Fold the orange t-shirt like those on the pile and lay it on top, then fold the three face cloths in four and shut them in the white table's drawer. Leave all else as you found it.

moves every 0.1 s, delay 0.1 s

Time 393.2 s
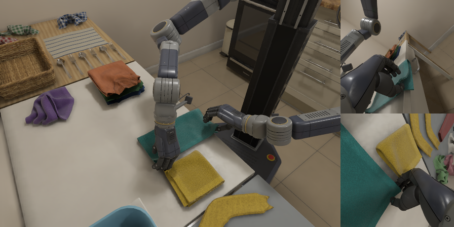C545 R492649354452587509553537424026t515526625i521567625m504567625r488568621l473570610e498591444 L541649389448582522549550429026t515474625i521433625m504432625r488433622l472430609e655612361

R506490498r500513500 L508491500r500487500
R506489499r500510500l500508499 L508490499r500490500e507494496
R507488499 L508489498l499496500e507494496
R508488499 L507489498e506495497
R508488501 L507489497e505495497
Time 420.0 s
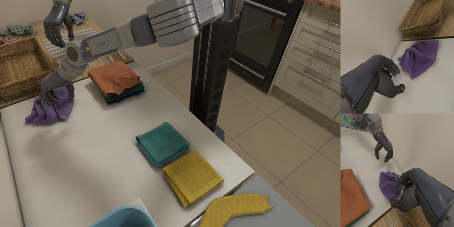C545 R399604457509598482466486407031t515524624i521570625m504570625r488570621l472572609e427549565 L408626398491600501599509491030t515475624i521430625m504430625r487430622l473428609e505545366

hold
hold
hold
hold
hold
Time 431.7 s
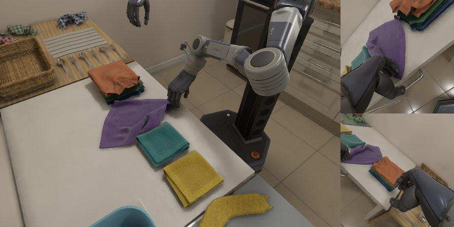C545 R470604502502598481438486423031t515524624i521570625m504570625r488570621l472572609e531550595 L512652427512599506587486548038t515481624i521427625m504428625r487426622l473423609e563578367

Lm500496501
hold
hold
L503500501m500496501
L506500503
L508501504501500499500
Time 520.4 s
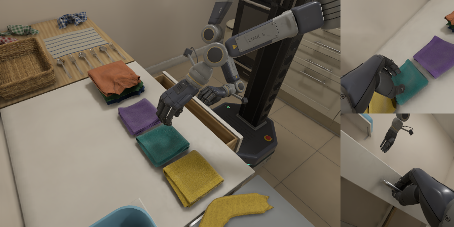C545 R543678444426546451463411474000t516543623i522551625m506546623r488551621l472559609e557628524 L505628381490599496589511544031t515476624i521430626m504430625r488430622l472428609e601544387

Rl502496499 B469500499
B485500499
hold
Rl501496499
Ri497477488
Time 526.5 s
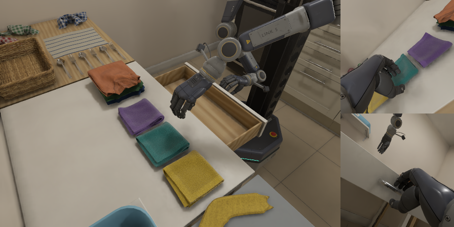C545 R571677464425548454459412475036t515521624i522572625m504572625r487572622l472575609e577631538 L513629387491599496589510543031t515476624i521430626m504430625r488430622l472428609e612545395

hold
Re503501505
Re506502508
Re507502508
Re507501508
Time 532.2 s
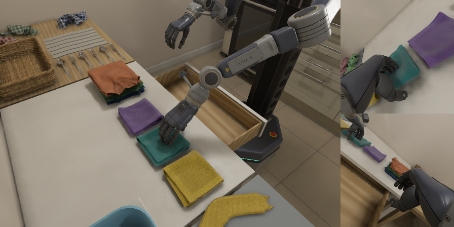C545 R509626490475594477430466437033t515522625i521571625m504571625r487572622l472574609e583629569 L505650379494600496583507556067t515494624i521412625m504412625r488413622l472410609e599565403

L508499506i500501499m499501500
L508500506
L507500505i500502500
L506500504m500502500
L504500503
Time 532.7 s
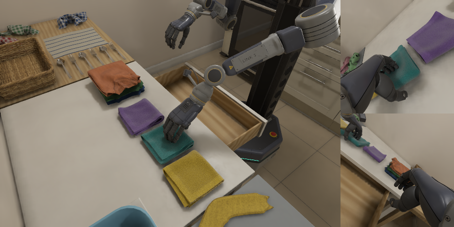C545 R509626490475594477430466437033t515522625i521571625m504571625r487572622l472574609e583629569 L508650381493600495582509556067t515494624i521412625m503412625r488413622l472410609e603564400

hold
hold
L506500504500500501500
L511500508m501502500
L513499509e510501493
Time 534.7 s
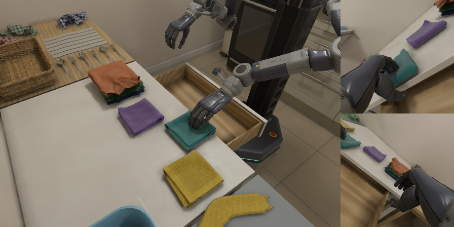C545 R509626490475594477430466437033t515522625i521571625m504571625r487572622l472574609e583629569 L530654396466591477575541551066t515494624i521412625m504412625r488413622l472410609e629580391

L507506505492500510500e509521507
L506506504493500510500e509521508
L506505504494500510500
L506504504494500509500
L505503504494500508500
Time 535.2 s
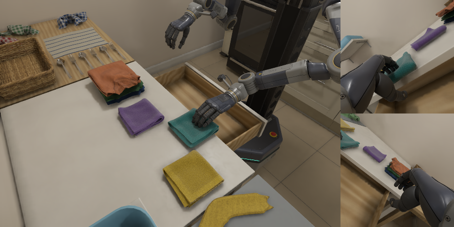C545 R509626490475594477430466437033t515522625i521571625m504571625r487572622l472574609e583628569 L532656398449579466565561545066t515494624i521412625m504412625r488412622l472410609e636592395

L504503503494500507500
L504503502495500507500
L504503502496500506500
L502502502497500504500i499501501
L501500501
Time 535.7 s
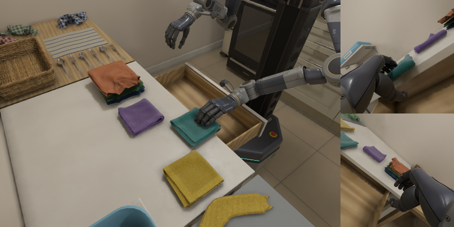C545 R509626490475594477430466437033t515522625i521571625m504571625r487572622l472574609e583628569 L534657399440569459557573539066t515494624i521412625m504413625r488412622l472410609e637599399

Lm499501500
hold
hold
Li500501499m500501500
hold
L500499500
Li501501500
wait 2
L500499499t500495500i500506500m500505500r500504500l500504500
L499498498i500505500
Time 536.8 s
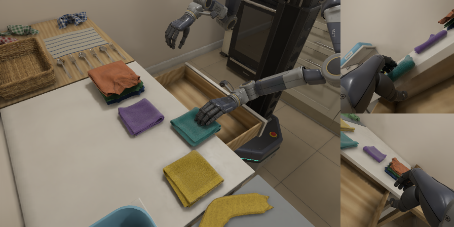C545 R509626490475594477430466437033t515522625i521571625m504571625r487572622l472574609e583628569 L534657399440568458556573538066t515494624i521413625m504413625r488412622l472410609e637599399

L498497498t500495500i500505500m500505500r500504500l500504500
L498497499t500495500i500505500m500505500r500505500l500504500
L499496499i500505500m500505500r500505500l500505500
L499496499t500496500i500505500m500505500r500505500l500505500
L499496499t500496500i500505500m500505500r500505500l500505500
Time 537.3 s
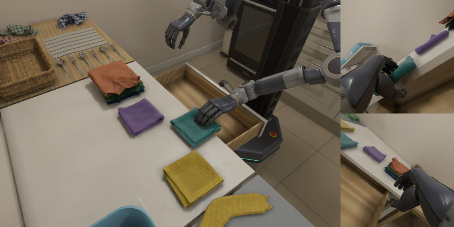C545 R509626490475594477430466437033t515522625i521571625m504571625r487572622l472574609e583628569 L533656398440568458556573538051t515487624i521420625m504420625r488419622l472417609e637598399

L500496500t499496500i500505500m500505500r500505500l500505500
L500496500t499496500i500505500m500505500r500505500l500505500
L500496500t500496500i500505500m500505500r500506500l500505500
L500495500t500496500i500505500m500505500r500506500l500505500
L501495500t500496500i500505500m500505500r500506500l500505500e498496497
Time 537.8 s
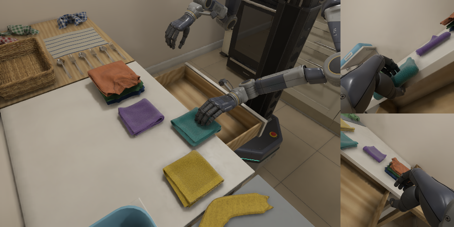C545 R509626490475594477430466437033t515522625i521571625m504571625r487572622l472574609e583628569 L532654397440568459556573538039t515481624i521427625m504427625r488427622l472425609e637598398

L502496501t500496500i500505500m500505500r500506500l500505500
L501496502t500496500i500505500m500505500r500506500l500505500
L502497502t500495500i500505500m500505500r500506500l500505500
L502497501t500495500i500505500m500506500r500506500l501505500
L502498502t500495500i500505500m500506500r500506500l501506500
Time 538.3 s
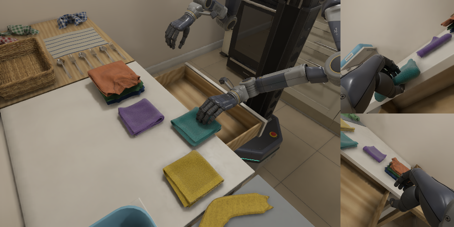C545 R509626490475594477430466437033t515522625i521571625m504571625r487572622l472574609e583629569 L532652398440568458556573538026t515475624i521435626m504435626r488436622l472433609e637596397

L502498502t500495500i500506500m500506500r500506500l500505500
L502499502t500495500i500506500m500506500r500506499l500505500
L503499502t500495500i500506500m500506500r500506499l500505500
L503499502t500494499i500507499m500507499r500506500l500505500
L503499502t500493500i500508499m500507499r500505500l500505500
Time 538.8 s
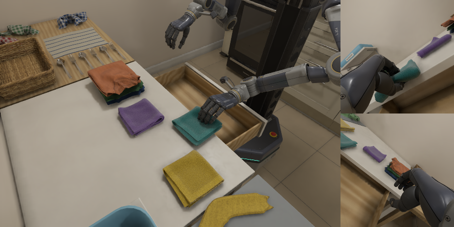C545 R509626490475594477430466437033t515522625i521571625m504571625r487572622l472574609e583629569 L533652398440568459556573538013t515470625i521442626m504443626r488445622l472441609e638596397

Li500508499m500508499r500505500l500505500
Lt500498500i499508499m500508499r500505499l500505500
Lt500495498m500506498l500506500
Lt502475492i498514495m501509495
Lt505457482i498521491m502512493
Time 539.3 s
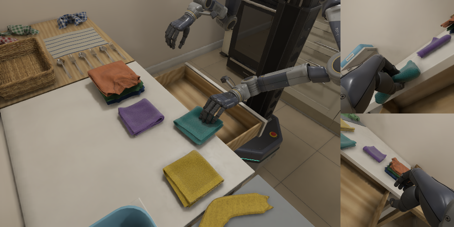C545 R509626490475594477430466437033t515522625i521571625m504571625r487572622l472574609e583629569 L534651399439568458556573538010t515472626i521447626m503448627r487451622l472449609e639596397

Lt507447472i497527486m502516491r500502500
Lt507450472
hold
Lt507452472m501517490
Li496529485
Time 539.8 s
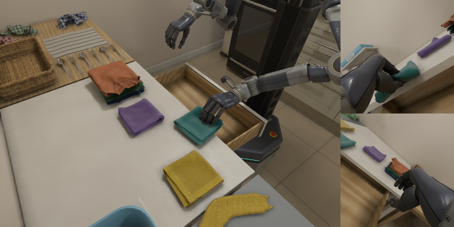C545 R509626490475594477430466437033t515522625i521571625m504571625r487572622l472574609e583629569 L534651398439568458556574538004t515466625i522446627m504447627r487452622l472451609e639596397

hold
L502499502
L504497503501500499500i496530485
L506495503
L506493503
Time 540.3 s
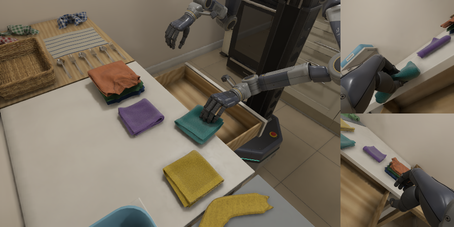C545 R509626490475594477430466437033t515522625i521571625m504571625r487572622l472574609e583629569 L535650399440569459557573539004t515465625i522446627m503448627r487452622l472451609e639596397

L506492504501500499500
L507492505
L508491506
L508491506500500499500
L508491506501500499500
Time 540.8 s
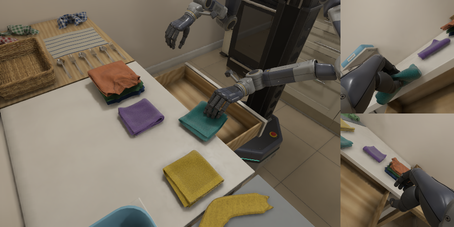C545 R509626490475594477430466437033t515522625i521571625m504571625r487572622l472574609e583629569 L538646402441570460558572539004t515465625i522446627m503448627r487452622l472451609e643594395

L509491507501500499500e504493496
L510490507501500498500
L510490508502500497500
L511490509502500497500
L510490509502500497500
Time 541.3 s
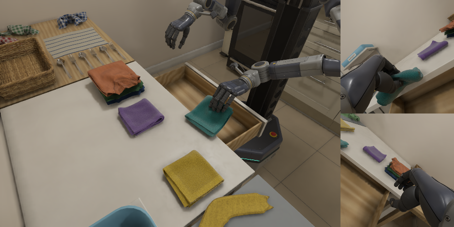C545 R509626490475594477430466437033t515522625i521571625m504571625r487572622l472574609e583629569 L544641405444573462561568541004t515465625i522446627m503448627r487452622l472451609e646591394

L507492509502500497500
L503494509502500497500
L498497511502500497500
L495499513502500497500
L492501517502500498500e484505503
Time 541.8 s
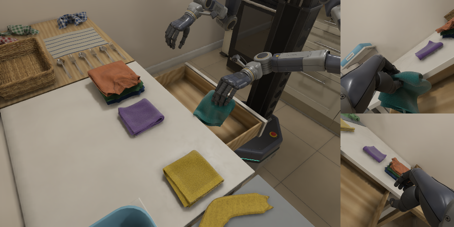C545 R509626490475594477430466437033t515522625i521571625m504571625r487572622l472574609e583629569 L545639411448578465564563544004t515466625i522446627m503448627r487452622l472451609e647589393

L490501520502500498500
L490502521501500497500
L489502522501500498500
L487504523501500499500
L484505523e475512513
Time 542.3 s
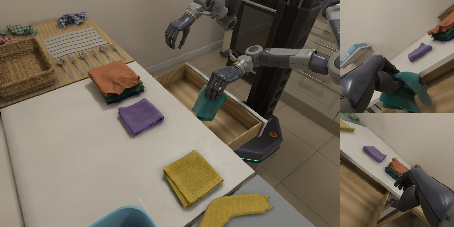C545 R509626490475594477430466437033t515522625i521571625m504571625r487572622l472574609e583629569 L539640422451581467567559545004t515466625i522447627m503448627r487452622l472451609e637594396

L482506523e473511514
L481508523501500499500e475512516
L482509520e478510515
L485508516
L489508510
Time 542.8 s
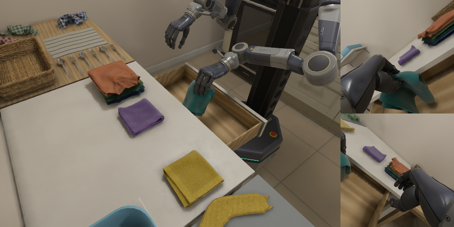C545 R509626490475594477430466437033t515522625i521571625m504571625r487572622l472574609e583629569 L529645433453582468568557546004t515466625i522447627m503448627r487452622l472451609e624601404

L493508506
L495508504
L496508504
L496507503
L497506502
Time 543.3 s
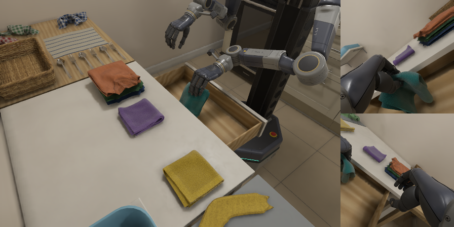C545 R509626490475594477430466437033t515522625i521571625m504571625r487572622l472574609e583629569 L525650437453582468568557546004t515466625i522447627m503448627r487452622l472451609e620604409

L498506500
L499505500
L501503500
hold
hold
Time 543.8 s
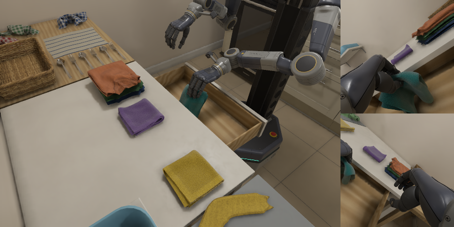C545 R509626490475594477430466437033t515522625i521571625m504571625r487572622l472574609e583629569 L524652436452582468568558546004t515466625i522447627m503448627r487452622l472451609e619605410

hold
hold
hold
hold
hold
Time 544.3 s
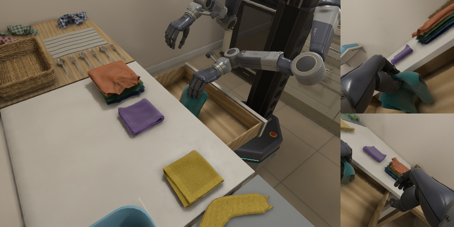C545 R509626490475594477430466437033t515522625i521571625m504571625r487572622l472574609e583629569 L524652437452582468568558546004t515466625i522447627m503448627r487452622l472451609e619605410

hold
hold
hold
L499498499499500501500
L497497498498500502500
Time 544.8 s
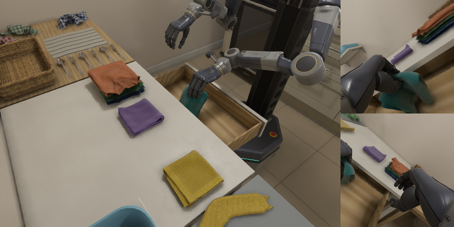C545 R509626490475594477430466437033t515522625i521571625m504571625r487572622l472574609e583629569 L524652436452582468567558546004t515466625i522447627m503448627r487452622l472451609e619605410

L495497497498500503500
L493497496497500505500
L493498494496500506500e494498502
L493499494496500506500
L492499494497500505500
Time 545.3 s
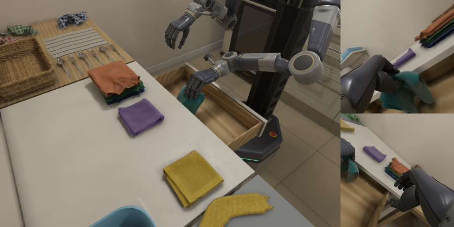C545 R509626490475594477430466437033t515522625i521571625m504571625r487572622l472574609e583628569 L520651434446575463562566542004t515465625i522446627m503448627r487452622l472451609e617605411

L493500495497500505500
L495500496497500504500
L497500498498500503500
L498500499
hold
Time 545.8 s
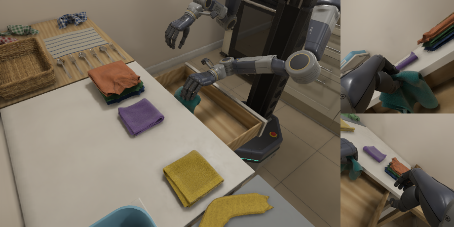C545 R509626490475594477430466437033t515522625i521571625m504571625r487572622l472574609e583628569 L517651432441570460558572539004t515465625i522446627m503448627r487452622l472451609e615605413

hold
hold
hold
L501499500
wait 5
L502502500
L502505501
L503508502500500499500
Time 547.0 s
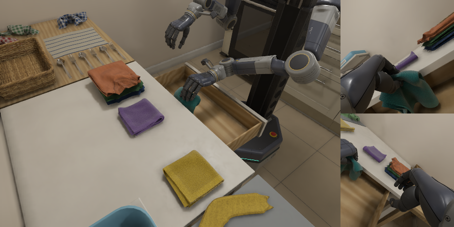C545 R509626490475594477430466437033t515522625i521571625m504571625r487572622l472574609e583628569 L517652431441570460558572539004t515465625i522446627m503448627r487452622l472451609e615605413

L504508502
L505508503501500499500
L506509504502500498500
L508510506502500498500
L510510507502500497500
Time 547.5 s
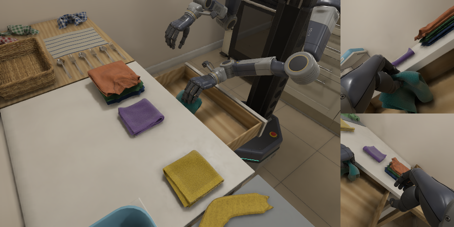C545 R509626490475594477430466437033t515522625i521571625m504571625r487572622l472574609e583628569 L519657433443572461560569541004t515465625i522446627m503448627r487452622l472451609e616607414

L512510507502500496500e502502500
L512510507503500496500
L512510508504500495500
L513511509504500494500
L513511509504500493500
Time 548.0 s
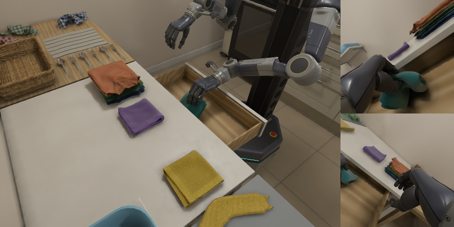C545 R509626490475594477430466437033t515522625i521571625m504571625r487572622l472574609e583629569 L525664437449579466565562544004t515466625i522446627m503448627r487452622l472451609e619609415

L513511508505500493500
L512510508506500492500
L512510508506500491500
L511509507506500491500e501499498
L510508507506500492500e500498498
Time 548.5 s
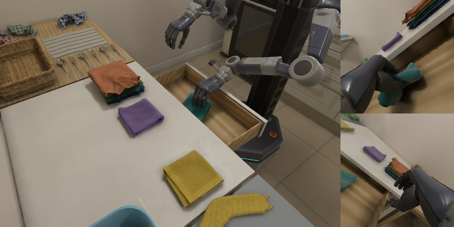C545 R509626490475594477430466437033t515522625i521571625m504571625r487572622l472574609e583629569 L532670442462589474573546550004t515466625i522447627m503448627r487452622l472451609e622611415

L510506507506500492500
L510506507506500491500
L509505506505500491500
L509504505505500492500
L508503505505500493500
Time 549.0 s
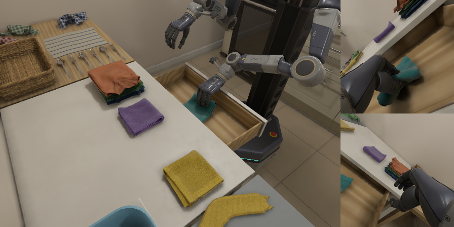C545 R509626490475594477430466437033t515522625i521571625m504571625r487572622l472574609e583629569 L538674446476596483579529554004t515466625i522447626m503449626r487452622l472451609e623610414

L507503505504500494500
L506502504504500495500
L506501504503500496500
hold
hold
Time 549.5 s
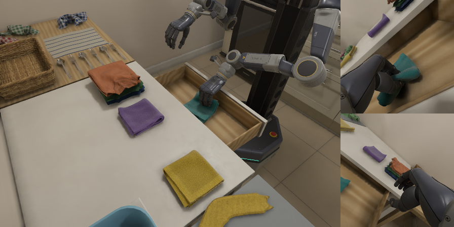C545 R509626490475594477430466437033t515522625i521571625m504571625r487572622l472574609e583629569 L541676448485598490582518555004t515466625i522447626m503449626r487453622l472451609e624610413

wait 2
Lt506455476i497526487m502513493r500499500l500498500
L500499500501500499500t503474489i498510495m501500497r500492500l498491501
Lt500501498i499489499m500485499r499481500l498479501
L500498499501500499500t499514499i500481499m499480499r500478501l500478500
L500498499501500498500t500517500i500481499m500481499r501485500
L500498499t500517500i500485499m500489500r501490499l501492499
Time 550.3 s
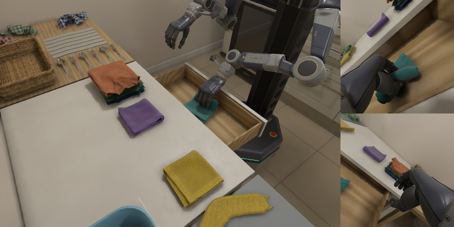C545 R509626490475594477430466437033t515522625i521571625m504571625r487572622l472574609e583629569 L541676448487599491582516555016t515467624i521438626m504436625r487437622l470434610e624610413

L500498500501499499500t500506500i500495499m500496500l501495499
L500498500t501500500i500501500m500501500
L500498500501500499500t500498500e497496497
Lt500498500r500499500
L501499500
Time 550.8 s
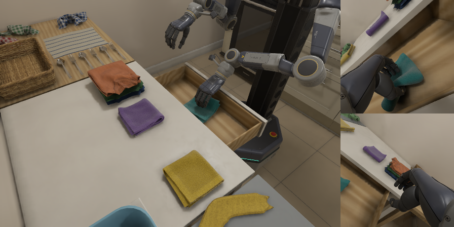C545 R509626490475594477430466437033t515522625i521571625m504571625r487572622l472574609e583629569 L541675448489599493582513556040t515481624i521426625m504426625r488427621l472424609e623609412

hold
hold
Re505503492
Re513506480
Re518506473
Re516505474
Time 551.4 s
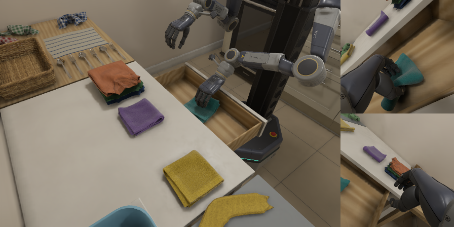C545 R509626490475594477430466437033t515522625i521571625m504571625r487572622l472574609e585630565 L541675448490599493582512556039t515480624i521427625m504427625r488426621l472424609e622609412

Re512503479
Re508502484
hold
Re504501491
hold
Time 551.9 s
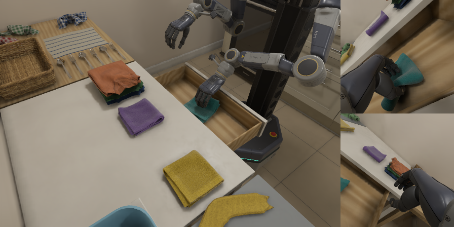C545 R509626490475594477430466437033t515522625i521571625m504571625r487572622l472574609e591631556 L541675448490599493582512556039t515480624i521427625m504427625r488426621l472424609e622609412

hold
Re503500494
Rt500499500i500501500m500501500r500501500l500501500 Lt500502500i500498500m500498500r500498500l500498500
Rt500490500i500510500m500510500r500509500l500510500 L501499501t500510500i500489500m500489500r500490500l500490500
Rt500484500i500516500m500516500r500514500l500516500 L501497501500500499500t500514500i500486500m500486500r500486500l500487500
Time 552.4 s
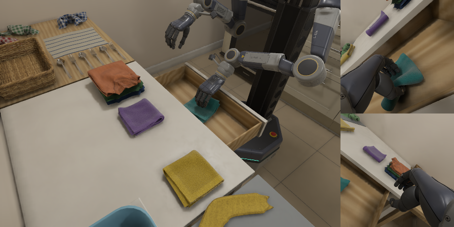C545 R509626490475594477430466437034t515522625i521571625m504571625r487572622l472574609e593632553 L541675448490599493582513556039t515480624i521427625m504426625r488426621l472424609e622608412

Rr500514500 L501496501
L501495500501500499500t500506500
L501495500
R500499500501500500500 L501494501501500499500
L501493501
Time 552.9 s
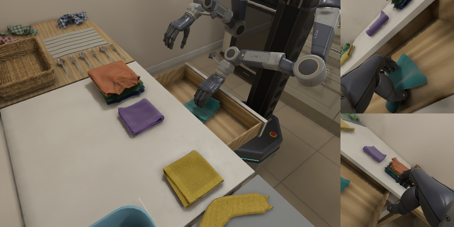C545 R509626490475594477430466437065t515507625i521587625m504587625r487588622l472590609e593632553 L541673448491599494582511556066t515494624i521413625m504413625r488412621l472411609e622608411

L501493500501500499500
R501500500500500499500 L501492500501500498500
R500500499 L501491501
R500499499 L501490501501500499500
R500499499 L501489500501500499500
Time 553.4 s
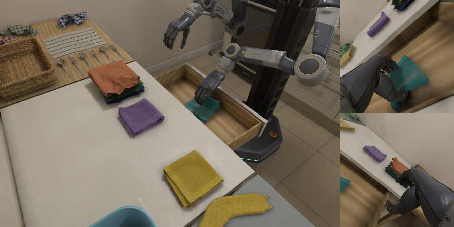C545 R509626490476594477430467437065t515506625i521587625m504587625r487588622l472590609e592632551 L541669448494600496582508556066t515494624i521413625m504413625r488412621l472411609e622607410

R500499499501500500500 L501488500501500499500e497493495
R500499499 L500487499
R500499498 L501485498
R500499497500501499500 L502482496
R500498496 L503479494499500501500
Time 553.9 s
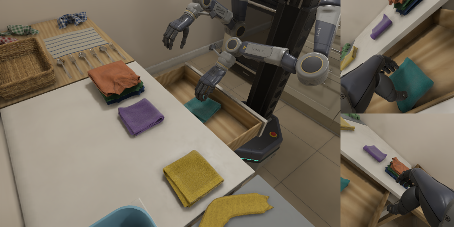C545 R508626489476595478430468436065t515506625i521587625m504587625r487588622l472590609e592632548 L542662448495600497582506556066t515494624i521413625m504413625r488412621l472411609e621604408

R500498495501500499500 L504478492
R499498493 L504477490e504489490
R499498493501501500500 L504476488e505488488
R499498492e495500490 L504477488499500501500e507489489
R498498491501501499500e494499489 L505479486
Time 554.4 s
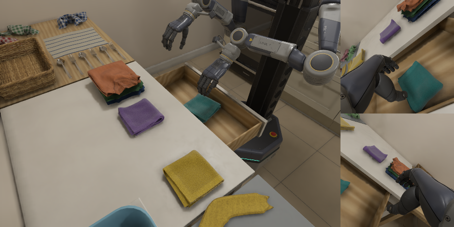C545 R508625486477595480429469437065t515506625i521587625m504587625r487588622l472590609e591632542 L543651443494600496582507556066t515494624i521413625m504413625r488412621l472411609e624599403

R498499489e495498485 L505481484
R499499486501500499500e496498482 L504483481500500501500
R499500482502501498500 L503484476
R498499479 L501484471
R499500474501501498500 L500485466
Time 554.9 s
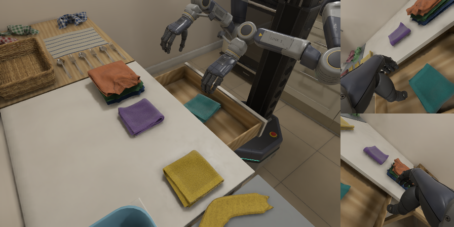C545 R506625478479596483427473437065t515506625i521587625m504587625r487588622l472590609e588631533 L545640432492600495582509556066t515494624i521413625m504413625r488412621l472411609e630594397

R499500471501501498500 L499486461499500500500e518483488
R498500468502501498500 L497486458e517482489
R498500466502501498500 L497486457e517485491
R498500465501501498500 L496488456500500501500e515487493
R497500466501501499500 L495490456e512487494
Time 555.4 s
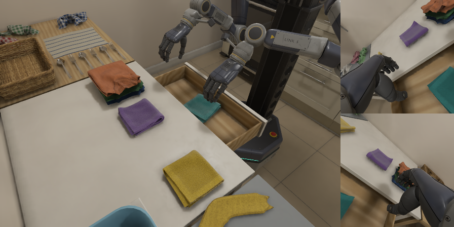C545 R505625461483598486425478438065t515506625i521587625m504587625r487588622l472590609e585626519 L544632411493600495582509556066t515494624i521413625m504413625r488412621l472411609e640586392

R495501467501501499500 L495492458e508488495
R494501469501501498500 L495494460
R493501471501502498500 L494496462
R491501473501502499500 L493498465
R490503473501501499500 L492501466
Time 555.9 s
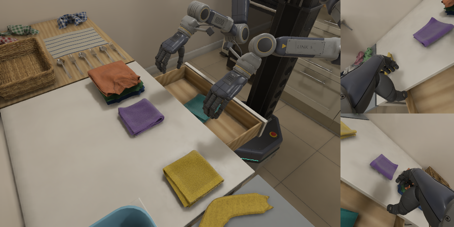C545 R502626443487599489422483439065t515506625i521587625m504587625r487588622l472590609e582619506 L540629387492600495582510556066t515494624i521413625m504413625r488412621l472411609e644580389

R488505471501501498500 L491503466e492495499
R486506471501502498500 L491504465e489494499
R485507471501502499500 L491505464500500499500e486496500
R485508472501501499500 L491506467e484498501
R485509474500501499500 L491506469
